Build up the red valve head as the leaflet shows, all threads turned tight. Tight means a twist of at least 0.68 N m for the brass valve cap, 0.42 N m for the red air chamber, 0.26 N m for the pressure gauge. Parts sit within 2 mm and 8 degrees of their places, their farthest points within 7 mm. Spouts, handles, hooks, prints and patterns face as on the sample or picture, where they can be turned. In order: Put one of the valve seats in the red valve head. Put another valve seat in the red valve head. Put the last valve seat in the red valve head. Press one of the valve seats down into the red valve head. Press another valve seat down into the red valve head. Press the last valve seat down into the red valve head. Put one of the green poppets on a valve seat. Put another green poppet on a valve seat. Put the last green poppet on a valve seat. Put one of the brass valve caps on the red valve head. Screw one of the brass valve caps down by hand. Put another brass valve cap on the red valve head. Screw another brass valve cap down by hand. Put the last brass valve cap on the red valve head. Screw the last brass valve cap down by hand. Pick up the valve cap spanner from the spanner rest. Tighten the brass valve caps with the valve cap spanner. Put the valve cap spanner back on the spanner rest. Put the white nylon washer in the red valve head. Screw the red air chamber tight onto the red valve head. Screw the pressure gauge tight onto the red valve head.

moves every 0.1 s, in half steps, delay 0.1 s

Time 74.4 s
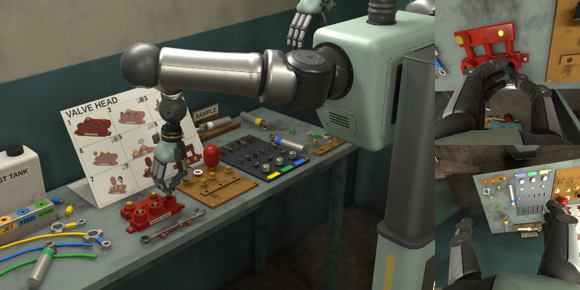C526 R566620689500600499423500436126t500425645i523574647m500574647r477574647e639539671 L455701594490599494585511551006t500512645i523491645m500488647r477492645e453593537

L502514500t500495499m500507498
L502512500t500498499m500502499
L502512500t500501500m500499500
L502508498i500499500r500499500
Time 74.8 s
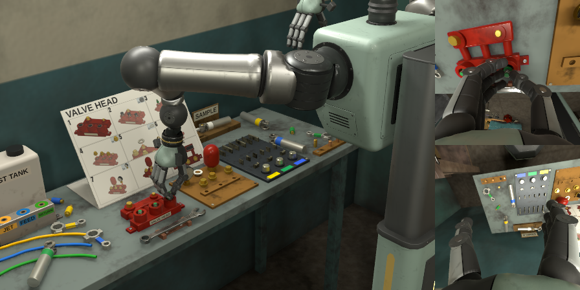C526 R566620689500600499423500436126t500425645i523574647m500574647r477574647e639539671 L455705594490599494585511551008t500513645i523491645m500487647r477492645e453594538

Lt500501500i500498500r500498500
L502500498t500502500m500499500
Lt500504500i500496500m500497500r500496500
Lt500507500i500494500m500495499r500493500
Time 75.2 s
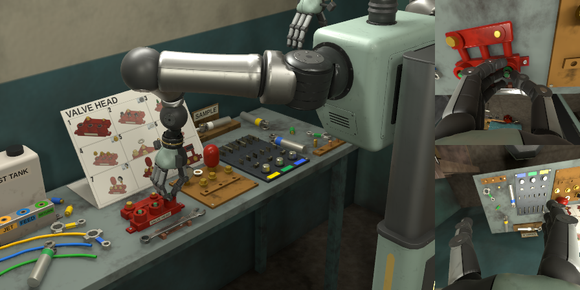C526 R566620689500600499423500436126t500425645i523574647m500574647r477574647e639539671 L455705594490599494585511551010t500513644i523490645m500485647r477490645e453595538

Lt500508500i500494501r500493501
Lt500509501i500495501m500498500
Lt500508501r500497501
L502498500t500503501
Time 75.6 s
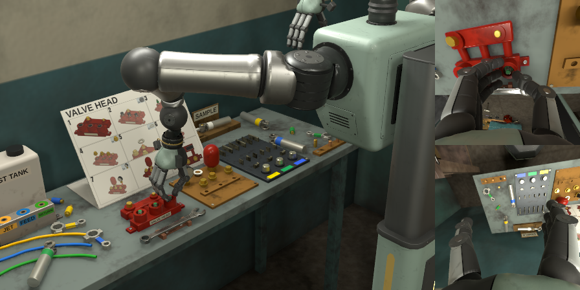C526 R566620689500600499423500436126t500425645i523574647m500574647r477574647e639539671 L455706594491599494585511551021t500520644i523484646m500481647r477484646e453595538

L502492500t500499500i500499500
L504484500500498500500t500497500r500499500
L509476509500486500500i500499500
L518474523500470500500t500501500i500496500m500498500r500496500e504486532
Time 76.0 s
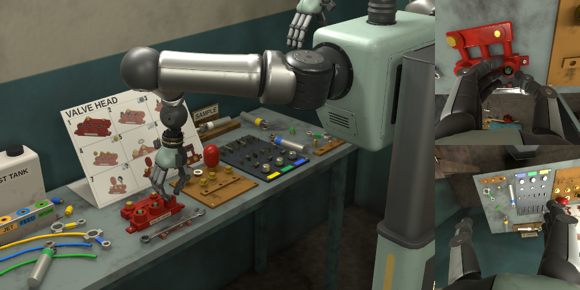C526 R566620689500600499423500436126t500425645i523574647m500574647r477574647e639539671 L455704594491599494584511553021t500521645i523483646m500482647r477483646e453594538

L531484544502444498500t500503500m500497500e506494556
L544494561502420498500
L549500569502408498500
L551504569502404498500
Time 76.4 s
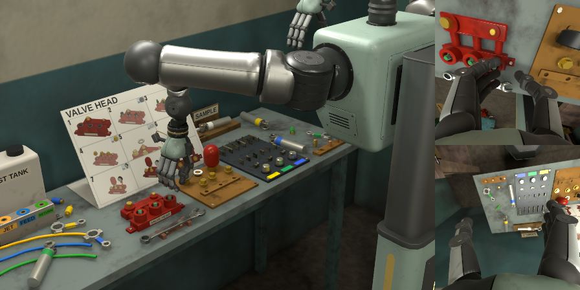C526 R566620689500600500423500436126t500425645i523574647m500574647r477574647e639539671 L462701605495600491552510585026t500523645i523479646m500479647r477479646e455594551

L551502567502404500500
L551500567502406500500e519504567
L551500569502404500500e521500565
L549500567502406502500e520516557
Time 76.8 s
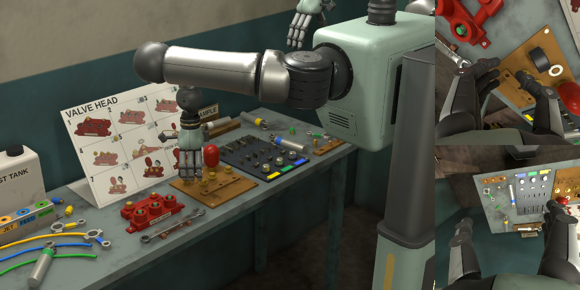C526 R566620689500600499423500436126t500425645i523574647m500574647r477574647e639540670 L473702620502600491484510598027t500523645i523479646m500479647r477479646e459597565

L549500567502406502500e520518553
L544504561502412502500e524508552
L535512546502432500500e517512539
L522520525502460500500e510518523
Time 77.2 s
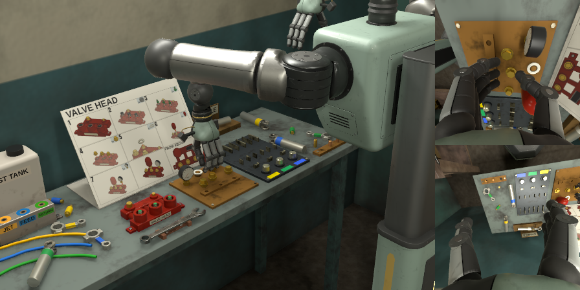C526 R566620689500600499423500436126t500425645i523574647m500574647r477574647e639539670 L482703634506600494427508567027t500523645i523479646m500479647r477479646e463600575

L509514509502482500500
hold
hold
L502498498
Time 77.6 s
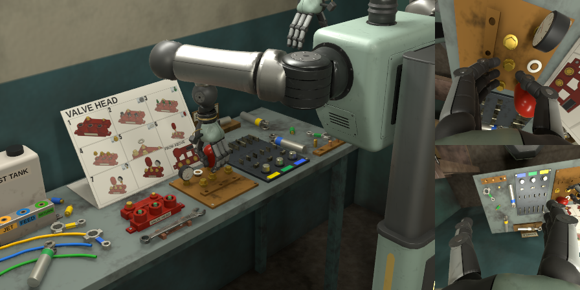C526 R566620689500600499423500436126t500425645i523574647m500574647r477574647e640539670 L484705636507600496419508558027t500523645i523479646m500479647r477479646e464601576

L502502498
L500516498500498502500
L498530498500496502500
L500532498
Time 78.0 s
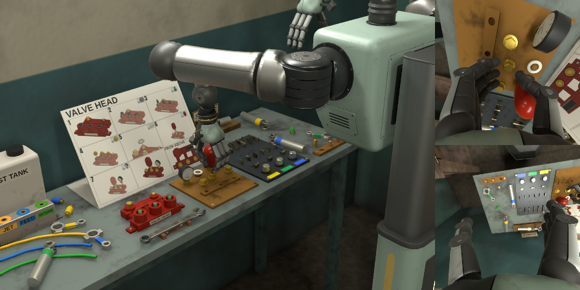C526 R567620689500600499423500436126t500425645i523574647m500574647r477574647e640539670 L484709637506600496418507557027t500523645i523479646m500479647r477479646e464604577

L500524498t500498500i500501500m500502500r500501500
L500514498t500495500i500504500m500506500r500505500
L500506498t500492500i500508500r500508500
L502500498t500495500i500506500m500506499r500504500
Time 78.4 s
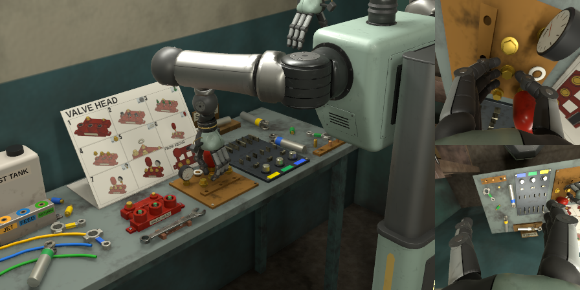C526 R566620689500600499423500436126t500425645i523574647m500574647r477574647e639539670 L483713637506600496418507556019t500520645i523482646m500483647r477483646e464606578

Lt500495500i500504500m500506499r500505500
Lt500501500i500504500m500501500r500504500
Lt500497499i500501500m500502499r500501500
Lt500495497i500501499m500503498r500501499
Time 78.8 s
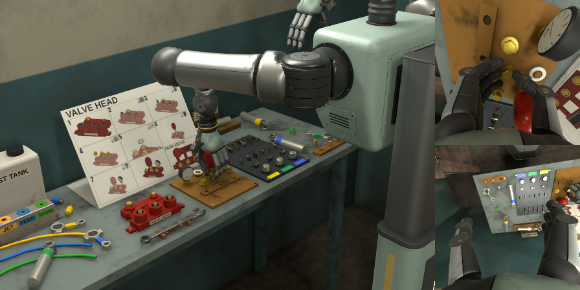C526 R567620689500600499423500436126t500425645i523574647m500574647r477574647e640539670 L484713637506600496418507556016t500518645i523487646m500484647r477487646e464606577

Lt500494498
Lt500494498i500501499m500505499r500501499
Lt500494499i500502500m500506499r500501500
Lm500507499r500502500
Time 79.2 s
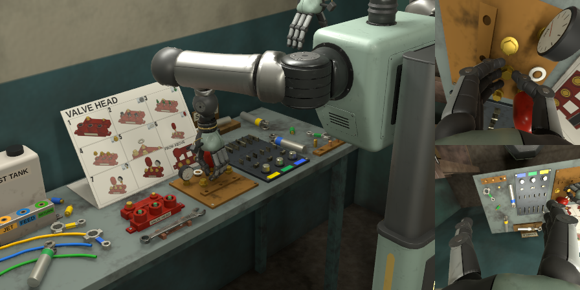C526 R566620689500600499423500436126t500425645i523574647m500574647r477574647e639539670 L484713637506600496418507556014t500515644i523488645m500483647r477488645e464606577

Lt500494498i500502500m500508498
L500500498t500493498
L500500496m500509497r500502499
L500500496i500501500
hold
